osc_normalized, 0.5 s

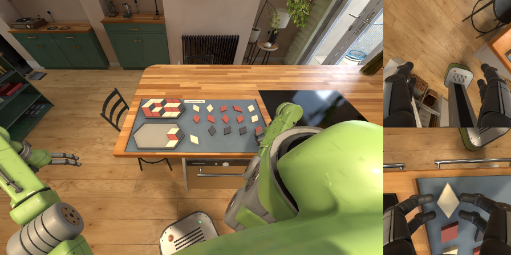R 302 -583 26, 0 0 -100, 43 90 0, 43, tips 18 -30 131, 18 29 131, -18 29 131, -18 -29 131. L 508 380 154, 0 0 -100, 29 -96 0, 126, tips 18 74 147, 18 -74 147, -18 -74 147, -18 74 147. Base. Head -25 53. Camera 101 -32 716, 55 -25 -80, -42 -91 0

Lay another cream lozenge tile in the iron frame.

[0.003, 0.003, -0.060, 0.000, 0.000, 0.000, 0.55, 0.000, 0.025, 0.000, 0.000, -0.040, 0.000, 0.000, -0.039, 0.000, 0.000, 0.039, 0.000, 0.000, 0.000, 0.000, 0.000, 0.000, 0.000, -1.00, 0.000, 0.000, 0.000, 0.000, 0.000, 0.000, 0.000, 0.000, 0.000, 0.000, 0.000, 0.000, 0.000, 0.000, 0.000, 0.000, 0.000]
